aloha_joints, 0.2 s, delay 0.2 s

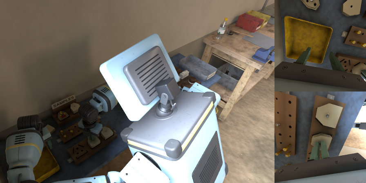R joints 121 -9 -93 80 94 -87 164, 424 137 72, -1 0 -100, -97 -26 1, 7. L joints 128 56 -100 94 -84 89 -153, 536 347 98, -1 0 -100, -18 -98 0, 62. Torso joints 389. Base. Camera -72 498 973, 40 -61 -68, -79 -61 7
[2.240, 0.976, -1.739, 1.640, -1.468, 1.548, -2.668, 0.57, 2.113, -0.158, -1.623, 1.400, 1.636, -1.516, 2.862, 0.07, 0.389, 0.000, 0.000, 0.000]

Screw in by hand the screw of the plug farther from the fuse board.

[2.240, 0.976, -1.738, 1.639, -1.468, 1.548, -2.668, 0.57, 2.111, -0.158, -1.624, 1.401, 1.635, -1.515, 2.864, 0.16, 0.389, 0.000, 0.000, 0.000]
